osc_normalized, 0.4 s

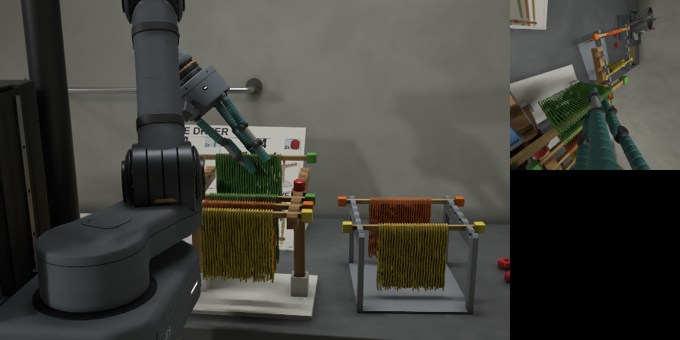R 193 488 272, 64 0 -77, 67 50 55, 24. Base. Camera 384 -712 581, -16 95 -26, 99 16 -2

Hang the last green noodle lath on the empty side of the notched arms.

[0.020, -0.030, -0.158, 0.000, 0.000, 0.000, 0.66, 0.000, 0.000, 0.000]
